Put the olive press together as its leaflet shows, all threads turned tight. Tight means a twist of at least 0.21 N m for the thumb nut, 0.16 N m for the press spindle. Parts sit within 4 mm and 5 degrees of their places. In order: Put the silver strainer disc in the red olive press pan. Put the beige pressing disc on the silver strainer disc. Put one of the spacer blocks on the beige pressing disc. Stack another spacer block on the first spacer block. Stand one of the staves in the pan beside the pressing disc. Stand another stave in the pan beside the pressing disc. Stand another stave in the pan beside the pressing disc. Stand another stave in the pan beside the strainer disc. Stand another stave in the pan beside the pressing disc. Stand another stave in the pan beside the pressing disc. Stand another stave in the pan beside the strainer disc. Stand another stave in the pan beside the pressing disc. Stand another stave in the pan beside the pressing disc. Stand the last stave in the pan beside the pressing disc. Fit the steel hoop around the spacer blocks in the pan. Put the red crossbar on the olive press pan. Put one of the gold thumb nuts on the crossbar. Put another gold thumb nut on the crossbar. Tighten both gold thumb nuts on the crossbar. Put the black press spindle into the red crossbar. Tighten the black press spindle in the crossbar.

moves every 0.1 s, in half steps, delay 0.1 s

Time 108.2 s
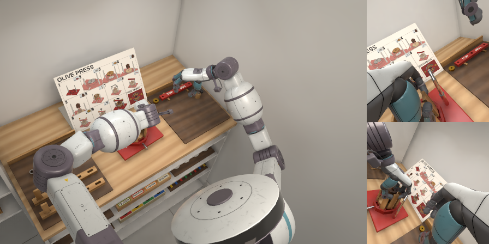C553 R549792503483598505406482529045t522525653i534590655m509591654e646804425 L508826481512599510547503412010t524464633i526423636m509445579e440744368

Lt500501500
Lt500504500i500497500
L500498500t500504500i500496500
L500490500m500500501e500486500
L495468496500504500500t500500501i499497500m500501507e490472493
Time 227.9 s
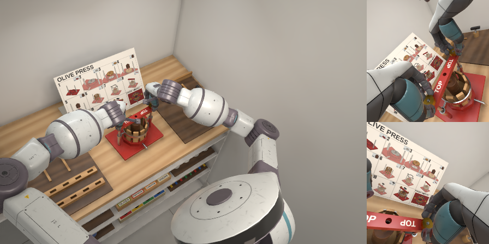C553 R514808490500600500463500593024t518534653i535577654m509580655e634783443 L479808460501600500507500400018t522462653i535422654m509425653e417722343

R500500500498420499500t503502500i499501500m500497499
R502500501499408502500t503506500i499501500e552460498
R503498499498412504500m500494500
R502500501498436504500t501500500m500495500
R499502502498468504500t500499500m500501500
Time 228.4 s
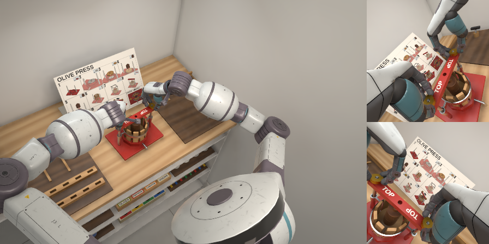C553 R514808490501600500413501550023t521536653i534580654m509578655e643776443 L479808460500600500507500400018t522462653i534422654m509425653e417722343

R498504499t501511498i499494499m500496498
Rt502522494i498489497m499492496
Rt502517496i499492498m500493497
R500500500500502500500t502517495i499493498m500492497
Rt502519494i499492497m500491496
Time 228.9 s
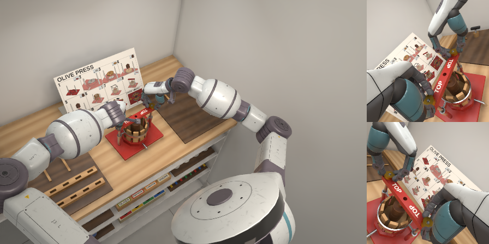C553 R514809490500600500410500543019t521537653i534577654m509577654e643776443 L479808460500600500507500400018t522463653i534422654m509425653e417722343

R498500499500502500500t502518495i499493498m499492497
R500500500500502500500t502519494i498492497m499491496e502494501
R500500500500502500500t503522493i498491497m499490496
R500500500500506500500t504525491i498489496m500489495 Lt495487497m500502500
R499500502500512500500t503522493i499491497m500490496
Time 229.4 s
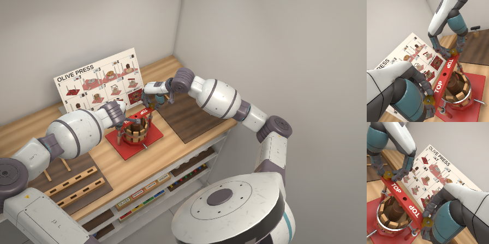C553 R514809490500600499411500545018t521538652i533577654m508577653e644776443 L479808460501600500507500400018t522463653i534422654m509425653e417722343

R499500502500524500500t504525491i498489496m500489495
R499500502500536500500t504526491m499488495
R499500502500544500500
R499498502502546501500t507526491i498489497
R501500503502546501500
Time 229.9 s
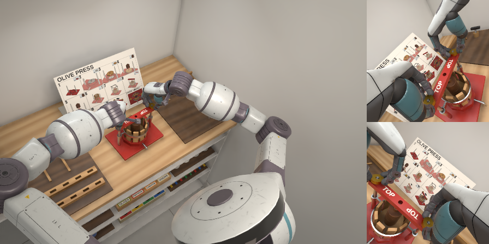C553 R514809490500600499426500567018t517538652i533576653m508577654e642778442 L479808460501600500507500400018t521462653i535422654m508425654e417722343

R501500503500546500500
R501500503501548498500
R501500503501548498500t511526491
R501498503501536498500
Rt514526491
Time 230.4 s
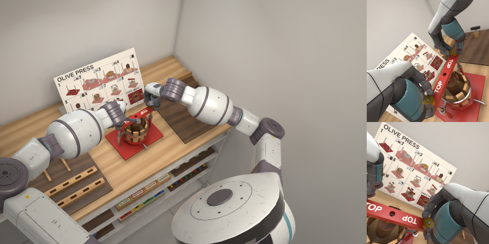C553 R514809490499600499457500590017t514539652i534576654m509578654e636782443 L479808460501600500507500400018t521462653i535422654m508425654e417722343

R501500503501506498500
Rt515527491m499486494
Rt515525492m499487494
R500498500500496500500t507512497i499495498m500494497
R500498500500490500500t499500500i500499500m501500500e510490502 Li498510497
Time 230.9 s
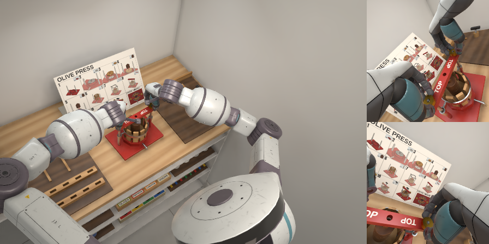C553 R514809490500600500460500592017t515538652i534576654m508577654e635782443 L479808460500600500507500400018t521462653i534422654m508425654e417722343

R500500500500484500500t499499500i500501500m500501500e513488502
R499500502500482500500m500501500 Lt497488496i498509497
R500500500500484500500t500500499i500501500m500501500 L502498501500498500500t498494499i499504499m500501500
R500500500500488500500t500500499i500501500m500502500 L502500501500492500500t500501500i500499500m500499500e505494504
R500500500500492500500t501495500i500506500m500505500 L500500500500488500500e506492507
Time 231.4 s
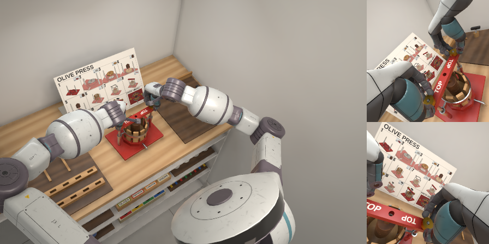C553 R514809490500600500448500586022t514536652i534578654m509579654e638780443 L479807460500600500509500400019t521463653i534422655m508425654e417722343

R502498501t505492501i499509500m500508500 L500500500500486500500i500499500m500499500
R502498501t507492501 L500500500500486500500t500500499i500499500m500499500
R500492500t505500501i500501501m500501501 L500498500500488500500t500501500i500498500m500498500
R500476500500502500500t503503501 L500500500500490500500t500505500i500494500m500494500
R503452504500506500500 L500498500500488500500t501506500i499495500m501492500
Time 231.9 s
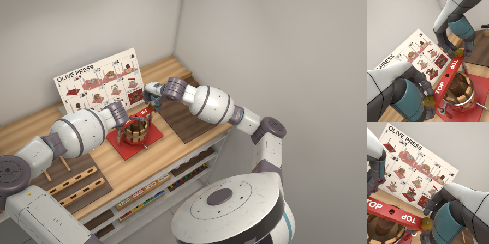C553 R514808490500600500446500584036t520529653i534586655m509586654e638779443 L479807460501600500520500402024t521465653i535420655m508422654e418722345

R515436514500516500500t501502500 L500498500500470500500t501504500i499497500m501494500
R530438530498526499500 L500498500500444500500t501500500e528496535
R547454546498534499500 L503502499500426500500t500499500
R560470560500538500500 L504500502499418502500e550498559
R567490563500538500500 L504502502499418502500t500496500i500504500m500503500
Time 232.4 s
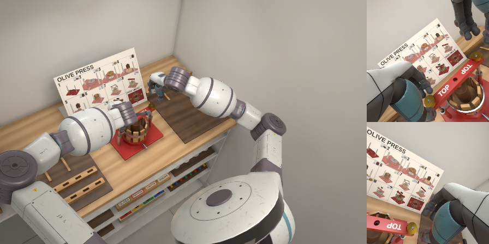C553 R521794497500600499464501593031t521532653i534584655m509584655e638774445 L479807460502600501559499419033t521469653i534416655m509415654e425722353

R568502566500538500500 L503500504499418502500t500495500i500505500m500505500e558506565
R567514563501538498500e520490496 L500502500499438502500i500505500
R567518563503540499500e517492497 L500504500498470504500t500496500i500505500m500505500
R564518561503540499500e513494495 Lt500501500i500505500m500505500
R565524560501538498500 Li500506500
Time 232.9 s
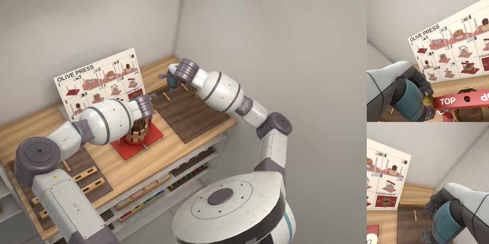C553 R539796514499600499499501600031t521532653i534584655m509584655e643772444 L479808460501600501591500458024t521465653i534421655m509421654e434723362

R566526562501538498500 L498500499t500499500i500502500m500499500
R567530563500538500500 L501502498498502499500t501491498i499503498m500501499
R566534562500538500500 Lt501485497i498505498m499504498
R565532560501540498500 L500500500500502500500t501483495i498508497m499506497
R563536559501540498500 L500500500500502500500t501485496
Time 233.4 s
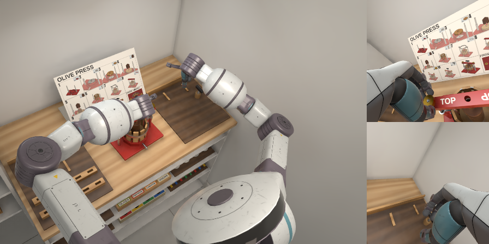C553 R556804530499600499533502594031t521532653i534584655m509584655e643773444 L479808460501600500590499457021t521463653i534422655m509423654e434723362

R561538558503538499500e487504505 L498500499500504500500t502485496i499510497m500506498
R558546556503538499500e484506506 L498500499500506500500
R556550555501538498500 L498500499500512500500
R549562550501538498500 L498500499500522500500
R544568543501538498500 L500500500500534500500
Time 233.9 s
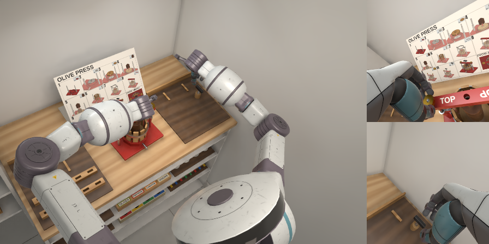C553 R572815544499600499563502577031t521532653i534584655m509584655e638776445 L479808460500600500587500450019t522463653i534422655m509424654e432723360

R528574529501532498500 L500500500500542500500
R515568516503524499500 L498500499500546500500e470492466
R504550506503512499500 L500500500501546498500t498486496m500503499
R499524502501504498500 L499498502501546498500
L500498500501546498500t495486496e472498467
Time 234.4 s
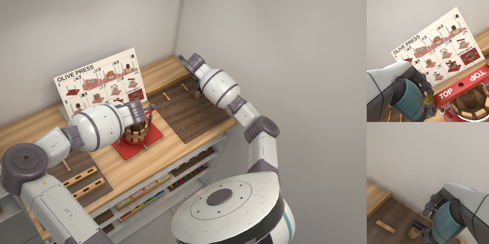C553 R578830550499600500579501562031t521532653i534584655m509584655e631781445 L479808460500600500563500422018t526462653i534423655m508426653e424722352

L500500500501546498500
L502500501501534498500t493486496
hold
L502500501500506500500
R502502501 Lt491487496m501501499
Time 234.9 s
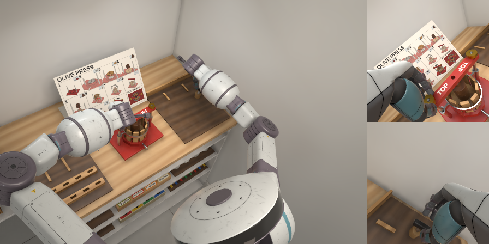C553 R578830550500600499579501562031t521532653i534584655m509584655e631781445 L479808459500600500540500408017t526462653i534422655m508427653e420722348

hold
hold
R501516503t500501500i500496500m501497500 L503500504500494500500t493491497i499507498
R501532503503502499500t500504500i500493500m501495500 L503500504500486500500t498497500i500502500m500501500
R501540503m500495500 L503500504500482500500t501500500i500499500m499500500
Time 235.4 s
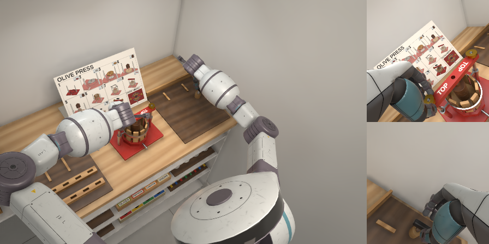C553 R578832550500600500579501562029t521533653i534582655m509583655e631783444 L479808460500600500542500409018t525462653i534422655m508426653e421722349

R501534503t500504500i499493499m500494499e499506497 L504500502500482500500t501500500m500499500e512494512
R502522501t500504500i499493500m500494500 L502500501500486500500t501500500i500499500
R500510500t500504500m500495500 L502500501500488500500t500501500i500498500m501498500
R501504498t500504500i500495500m500495500 L502500501t501503500i500496500m500496500
Rt500499500i500496500m500495500 Lt500501499i500499500m500498500
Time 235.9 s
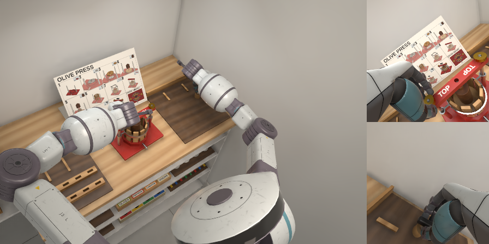C553 R578838550500600501579500561014t521538653i533572655m509574655e631784444 L479808460501600500554500416022t526465654i535420655m508424653e423722351

Rt500505499i500496499m500498499 L501498503t500503500i500496500m500495500
Rt502516496i499492497m499494497 L500496500500494500500t497502500i499497500m501493501
Rt503527491i498488495m499490495 L500496500500472500500t496502500m501491500
Rt503528489i497487494m499488494 L500500500500450500500t496498500i499504500m501500501e533500538
Rt503528490i497485494m499487494 L502502501498436499500t497494500i500506500
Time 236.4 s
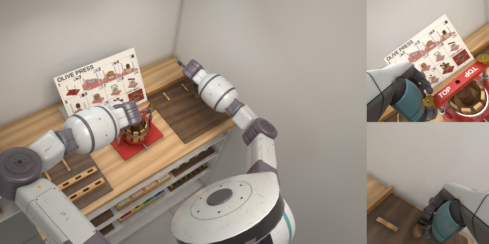C553 R578838550500600501579500561010t521540653i534570655m509573654e631784444 L479807460501600500564500423032t523468653i534415655m509415654e426722354

L502500501499436502500i500506500
L502502501499458502500t499499500i500507500m500505500
L500504500t501501500i500504500m500505500
Li500501499m500505500
Lm500506500
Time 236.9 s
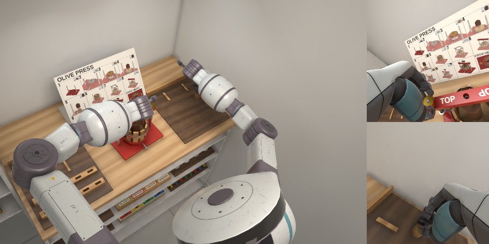C553 R578838550500600501579500561010t521541653i534570655m509572654e631784444 L479808460501600500587500451023t521466654i534423656m509422655e432724360

Lt501493499i499506499m500502499
L502502501500502500500t501483496i498511498m499505497
Lt502476493i498514496m499508495
L500502500500502500500
L500500500500502500500t503476492i498514495m500509496
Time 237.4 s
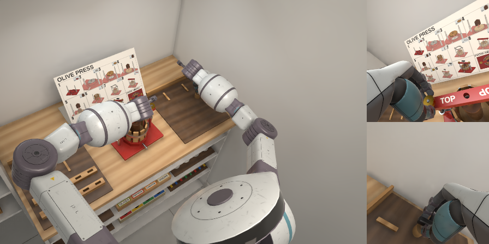C553 R578838550500600501579500561010t521541653i534570655m509572654e631784444 L479808460501600500586500450020t520464653i534424655m509424654e432724360

L500500500500504500500t502480494i498512496m500507497e500492500
L500500500500510500500
L500500500500516500500
L500500500500528500500t502479494i498513496
L500500500500538500500t502477492i498515495m499509496
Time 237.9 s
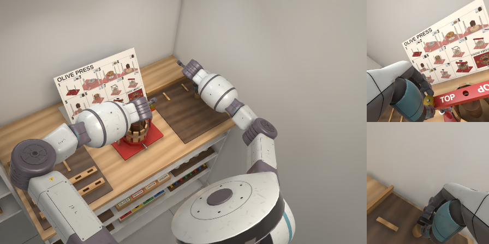C553 R578838550500600501579500561010t521541653i534570655m509572654e631784444 L479808460500600500582500442019t521464653i534423655m509425654e429723358

L502500501500544500500t501474491i497516494m499509496e473492469
L502500501500546500500t500473490i497518494
L502500501498548499500t499473491
L500498500499544497500t498474491
L499498502501528498500
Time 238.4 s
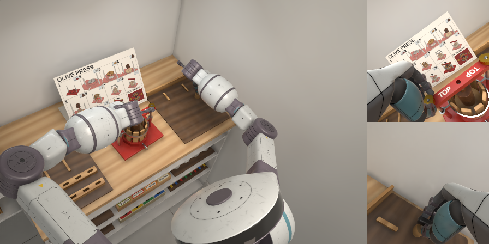C553 R578838550500600501579500561010t521541653i534570655m509572654e631784444 L479808460500600499553500415016t526462653i534423655m508427653e422722350

Lt494475491
hold
Lt492475491
R500498500 L502500501500500500500t495481494i498514495m501504498
R500476500 L502500501500494500500t498494499i499505499m500501500e508494506
